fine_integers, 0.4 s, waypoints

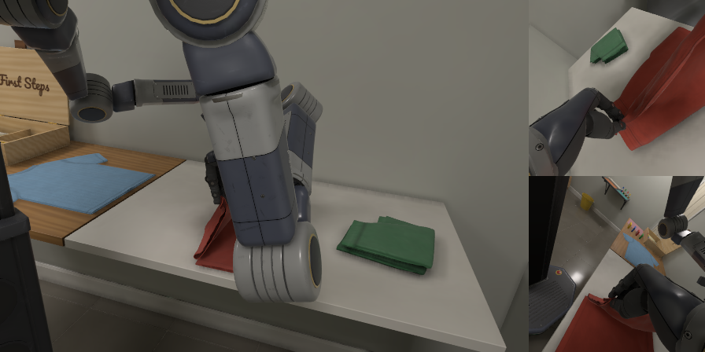R 285 -34 153, -4 10 -99, -37 92 11, 0, tips 13 38 124, 22 49 125, 2 49 126, -13 47 121, -27 49 109. L 518 101 94, -4 10 -99, -36 93 10, 0, tips 17 -38 126, 22 -53 127, 8 -52 126, -13 -47 121, -27 -49 109. Base. Camera -186 -479 462, 75 54 -37, 61 -79 7
28480,-3406,15279,5881,-30620,-1633,0,1293,3766,12395,2204,4898,12528,233,4911,12597,-1263,4715,12134,-2727,4937,10941,51794,10082,9400,5794,-30640,-1597,0,1697,-3830,12553,2192,-5337,12651,791,-5195,12578,-1263,-4713,12135,-2712,-4862,10945,0,0,0

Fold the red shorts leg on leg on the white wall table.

30302,-7889,12700,5840,-30508,-1858,0,2039,7501,10424,1888,2814,11430,538,3665,11892,-1250,4658,12207,-2718,4934,10942,52854,7753,8243,5769,-30609,-1967,0,2016,-8067,10248,1887,-2954,11530,501,-4077,11992,-1245,-4783,12193,-2703,-4859,10945,-16,-1,1
